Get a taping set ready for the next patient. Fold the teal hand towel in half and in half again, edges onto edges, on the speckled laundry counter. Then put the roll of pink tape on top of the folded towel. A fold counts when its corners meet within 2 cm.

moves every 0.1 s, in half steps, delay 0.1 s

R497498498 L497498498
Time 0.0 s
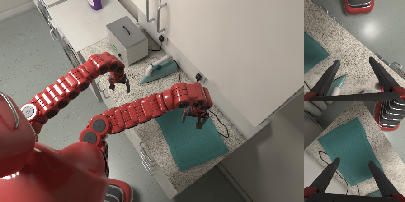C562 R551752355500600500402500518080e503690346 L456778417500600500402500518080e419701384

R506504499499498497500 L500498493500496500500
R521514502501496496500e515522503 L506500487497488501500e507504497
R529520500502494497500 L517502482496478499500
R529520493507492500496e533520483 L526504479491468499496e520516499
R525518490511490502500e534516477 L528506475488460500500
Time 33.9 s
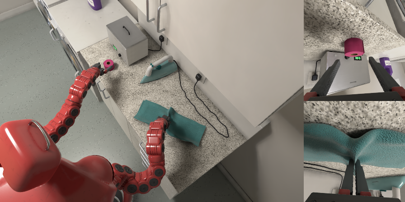C562 R526816390529577557411500545005e509785307 L422802483523557579404500528079e387776384

R499512497
R498506499500500500523
R498500499
R498496499500500500515
R498498499
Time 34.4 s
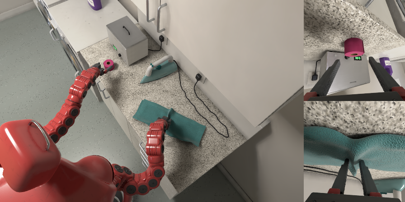C562 R527818390529577557411500545034e508787306 L422802483523556579404500528079e387776384

R498500499500500500515
R498498499
R498496499500500500514
R499498497
R499500497
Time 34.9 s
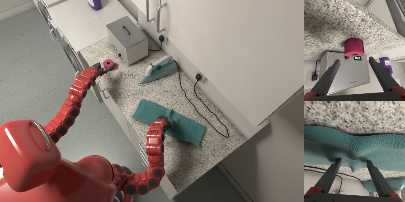C562 R526818390529577557411500545069e508787306 L422802483523556579404500528079e387776384

hold
R498494499
R498484499
R498476499
R499478497
hold
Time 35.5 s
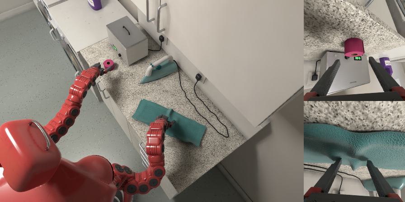C562 R526816390529577557411500545069e508786306 L422802483523557579404500528079e387776384

hold
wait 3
R499502497
R502508497
R502518497
R501522498
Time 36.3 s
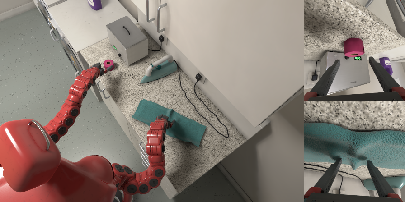C562 R527816390529577557411500545069e508786306 L422802483523556579404500528079e387776384

R499520497
R499516497500500500490
R498514499
R496512499497500501490
R494512501497500501490
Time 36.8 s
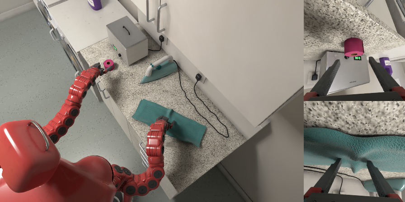C562 R527819390529576558411500545065e508788305 L421802482523556579404500528079e387776384

R492512502497500501490
R492512502499500502490
R493512500498500503490
R492512502498500503490
R494512501496500502490
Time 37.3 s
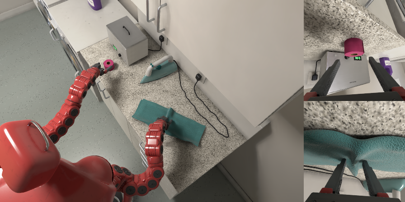C562 R526819390530575559411500545042e507788305 L422802482523556579404500528079e387776384

R492512502496500502490
R493512500496500502490
R492512502498500503490
R493512500499500502490
R492512502499500502490
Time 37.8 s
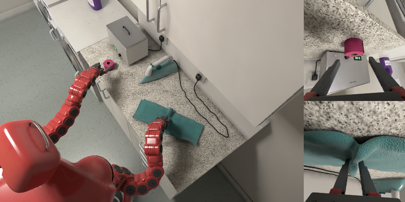C562 R525819391530576558411500545024e507788306 L422802482523556579404500528079e387776384

R492512502496500502492
R492510502496500502492
R494508501
R496506499
R496502499
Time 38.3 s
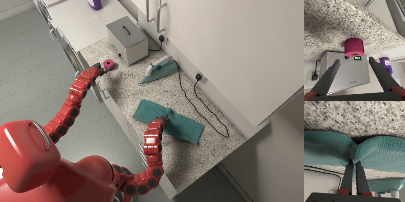C562 R524819391530576558411501545007e506788307 L422802482523556579404500528079e387776384

R496490499
R498478499
R498466499
R498462499e512474508
R497472498
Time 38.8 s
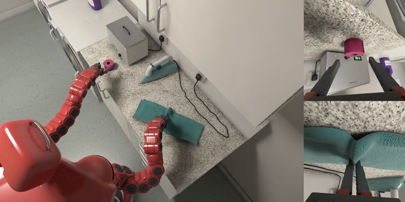C562 R524816392529576557411501545006e507786308 L422802483523557579404500528079e387776384

R499486497
hold
R499498497
hold
hold
hold
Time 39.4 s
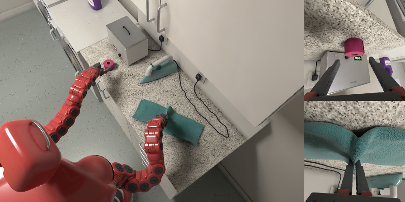C562 R524813391529577557411500545006e508784309 L422802483523557579404500528079e387776384

R498478499
R496454499e510462507
R489424498502500501500e517436511
R481402497503500502500e519418510 Le498498503
R471394497503500502500e517414514
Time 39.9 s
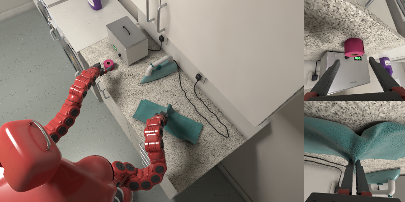C562 R523804391529576558411500545006e510778310 L422802483523557579404500528079e387776384

R462392496505502503500e511414519 Le498498503
R450396496505502503500e503414517
R441400495507502504500e500416522
R432406494508502505500e495418516
R424412496510502507500e487418513
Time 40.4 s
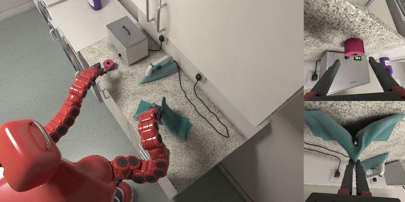C562 R513780390528575560412496546006e513758313 L422802483523557579404500528079e387776384

R417418496510502507500e482424512
R415428494513500506500
R439452494
hold
hold
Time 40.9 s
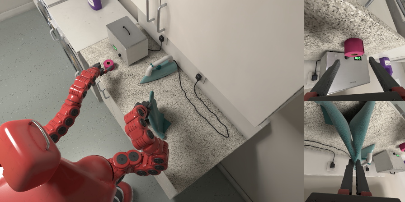C562 R497765389526571566412489547006e510741315 L422802483523556579404500528079e387776384

hold
hold
hold
hold
hold
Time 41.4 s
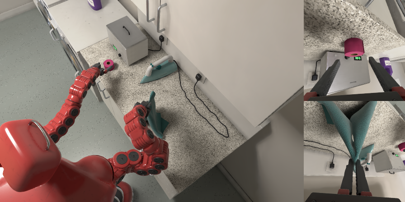C562 R497765390525571566412488546006e510741315 L422802483523556579404500528079e387776384

hold
hold
hold
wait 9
R512500489501500506500 L512492482500502500476
R528504480505500511500 L529486464500504500500e534512474
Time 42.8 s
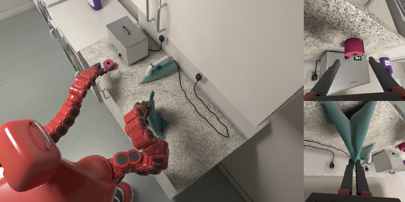C562 R497765390525571566412488546006e510741315 L422802483523557579404500528079e387776384

R549514465506500516500 L553486437497506501500e564522454
R565526456508500520500 L569492416497506501500e584528438
R571538453509500523500 L580498404496506502500e594526430
R570546452507500522500 L582504401494506501500e590526428
R565552456508500520500 L583502403496506502500
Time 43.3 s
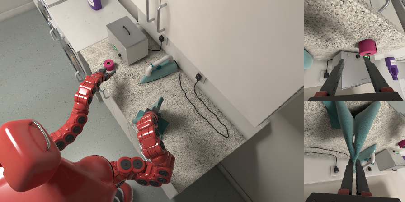C562 R508770383516571569415475546006e517749300 L434800469527558577405500532055e401781372

R561558459507500519500 L583506403496506502500
R559562462508500517500 L583504403496506502500
R557564461508500517500 L584504402496506502500
R554568461506500516500 L582504401496506502500
R552568465506500516500 L582508401495508504500
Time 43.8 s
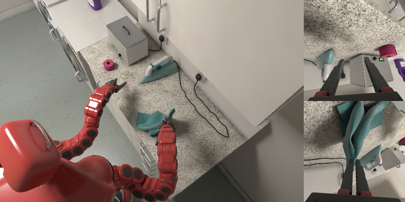C562 R523784374505568573420459543006e520768285 L453801447530560574407500537055e418783355

R551570466506500516500 L581508402495508504500e552506436
R550570468506498516500e494568477 L583506403494506501500
R550574468506500513500 L581506405496506502500
R547572469504500512500 L581504405497506501500
R540566471505500511500 L580508404496508502500
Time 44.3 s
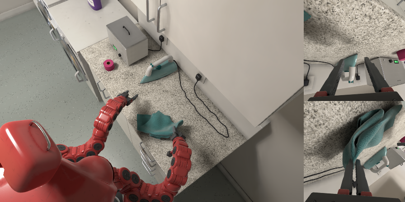C562 R536801366495564577425447540006e519785278 L472803425533563570410500543055e429783338

R530554476503500509500 L580508404496508502500
R519534486 L580510404496508502500
L579512406497508501500
L571516413497506501500
L559518429497506501500
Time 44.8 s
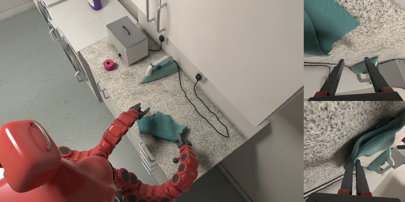C562 R542812362491562578429441538006e518794277 L492806403536566566412499548055e437783325

L536514452497504501500
hold
L502498494
hold
hold
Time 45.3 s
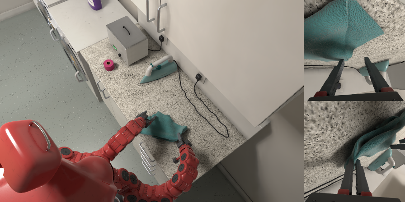C562 R542812362491562578429441539006e518793277 L500809393537567564413500550055e439784320

hold
hold
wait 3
R501476503501502496500 L485484509
R501450510499502490500 L470472524
R496418524498504484500 L446464546501498498500e492494523
